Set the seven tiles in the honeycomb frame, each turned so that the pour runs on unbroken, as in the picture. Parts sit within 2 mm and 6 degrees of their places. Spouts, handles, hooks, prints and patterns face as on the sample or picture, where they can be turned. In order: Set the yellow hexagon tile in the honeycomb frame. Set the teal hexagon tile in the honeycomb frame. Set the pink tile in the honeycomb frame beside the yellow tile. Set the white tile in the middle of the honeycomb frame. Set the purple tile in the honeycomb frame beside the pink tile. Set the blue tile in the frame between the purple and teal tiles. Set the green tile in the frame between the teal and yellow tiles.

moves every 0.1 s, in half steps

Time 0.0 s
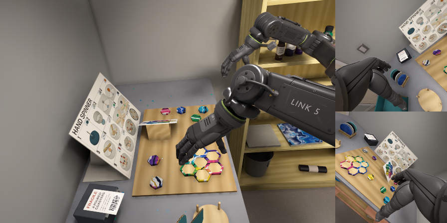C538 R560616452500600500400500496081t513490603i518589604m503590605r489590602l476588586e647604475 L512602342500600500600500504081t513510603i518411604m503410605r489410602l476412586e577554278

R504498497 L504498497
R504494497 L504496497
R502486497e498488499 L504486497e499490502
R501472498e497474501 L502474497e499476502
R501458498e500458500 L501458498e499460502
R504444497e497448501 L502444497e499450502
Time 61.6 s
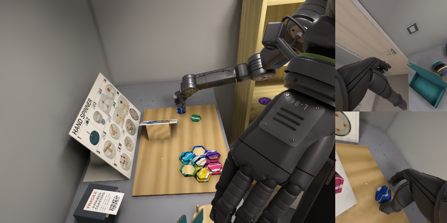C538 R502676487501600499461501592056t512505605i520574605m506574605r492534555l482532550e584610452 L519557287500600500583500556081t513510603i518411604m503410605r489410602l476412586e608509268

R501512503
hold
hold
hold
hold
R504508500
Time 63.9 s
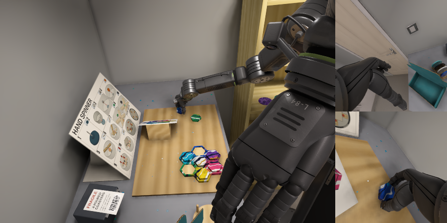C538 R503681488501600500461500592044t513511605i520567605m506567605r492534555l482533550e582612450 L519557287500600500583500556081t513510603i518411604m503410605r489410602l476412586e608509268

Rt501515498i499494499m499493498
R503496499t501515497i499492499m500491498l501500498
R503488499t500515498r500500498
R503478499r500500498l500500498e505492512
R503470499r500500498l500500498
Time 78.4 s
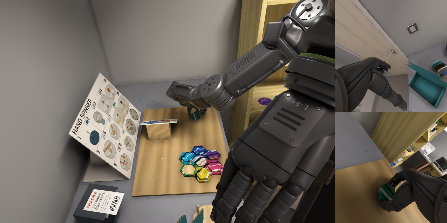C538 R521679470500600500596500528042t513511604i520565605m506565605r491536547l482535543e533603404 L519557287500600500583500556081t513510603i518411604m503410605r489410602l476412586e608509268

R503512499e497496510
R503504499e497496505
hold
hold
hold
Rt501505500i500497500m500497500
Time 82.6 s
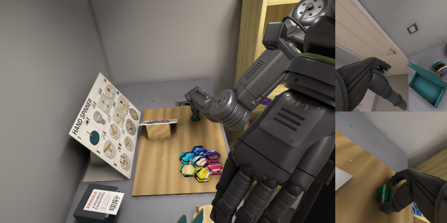C538 R520680471500600500522500597056t513505605i520573605m506573605r492534555l482533550e538605383 L519557287500600500583500556081t513510603i518411604m503410605r489410602l476412586e608509268

R504512500
hold
hold
hold
Rt500502500i500497500m499497500
Rt500505500i500495500m499495500
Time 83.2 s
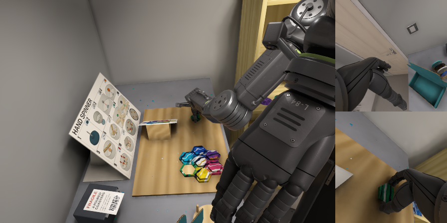C538 R521681471500600500522500597053t513506605i520572605m505572605r492534555l482533550e539606384 L519557287500600500583500556081t513510603i518411604m503410605r489410602l476412586e608509268

Rm500495500
Rt500504500i500495500m500495500
Rt500504500i500496500m500496500
Rt500504500
hold
Rt501509499i499496499m500496499r500500498l500500499
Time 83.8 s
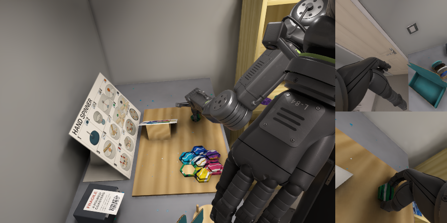C538 R521681471500600500522500597044t513510605i520566605m505566606r492534555l482533550e539606384 L519557287500600500583500556081t513510603i518411604m503410605r489410602l476412586e608509268

Rt501515498i499493499m500493498l501500498
Rr500500497
Rt501516498i499491499m500491498l501501498
R502490501r500500498l501500498
R502480501t500515498i499492499m500492498r500500498l500500498
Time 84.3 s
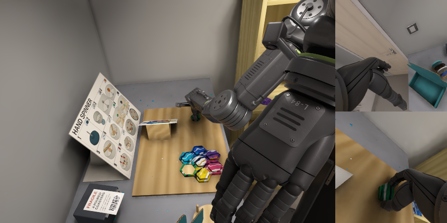C538 R521680471500600500522500597041t513511605i520565605m505565605r492534552l483533547e539606383 L519557287500600500583500556081t513510603i518411604m503410605r489410602l476412586e608509268

R503470499t500514498r500500498l500500498
R504466497t500513498i500494499m500494498r500500498l500500498
R501466489502502501500t501512499m500494499r500500498
R497468477500508500500t501511499m500495499r500500498l500501498
R491474454500518500500i499495500r500501498
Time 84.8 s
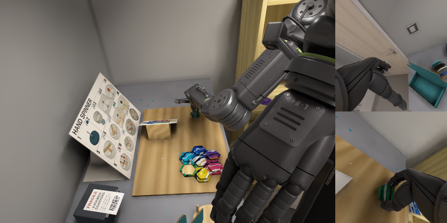C538 R520675470500600500524500597042t512511605i520565605m505565605r492534549l482534544e537603380 L519557287500600500583500556081t513510603i518411604m503410605r489410602l476412586e608509268

R489478430500526500500
R484482406500532500500l500501499e495458435
R480486388500534500500r500501499e491444431
R478488380500534500500e483430436
R476492374500534500500e481424444
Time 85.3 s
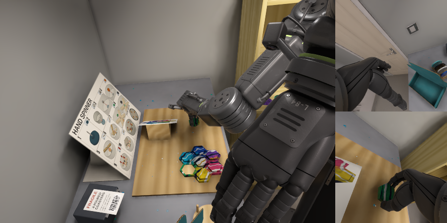C538 R516672449500600500545500589042t513511605i520565606m505565605r492535547l482535543e535594369 L519557287500600500583500556081t513510603i518411604m503410605r489410602l476412586e608509268

R475494376500534500500t500510499i500495499r499501499e481424453
R473496375500534500500e485430462
R475498376500536500500e484434471
R474500374500536500500e488440477
R475500376500536500500e484444487
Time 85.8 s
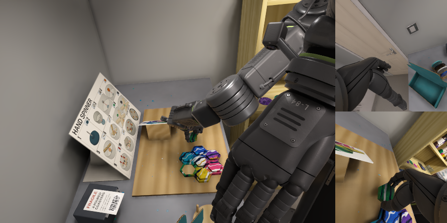C538 R512671427500600500563500577042t512511605i520565605m505565605r491536547l482535543e532580361 L519557287500600500583500556081t513510603i518411604m503410605r489410602l476412586e608509268

R475500376500534500500t501511499e486452492
R475502376500534500500e484458500
R477504377497534501500e482466508
R479504390497534501500e479474518
R481506407497530501500e486488517
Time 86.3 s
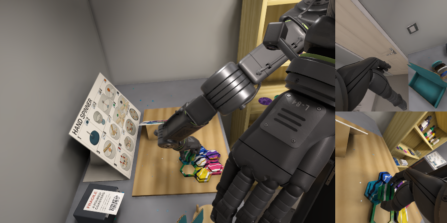C538 R506672400500600500581500559042t513511605i520565605m505565605r491536547l482535543e529571360 L519557287500600500583500556081t513510603i518411604m503410605r489410602l476412586e608509268

R487508433500524500500e492502514
R492510457500518500500
R497514476
R500516488
R502514497
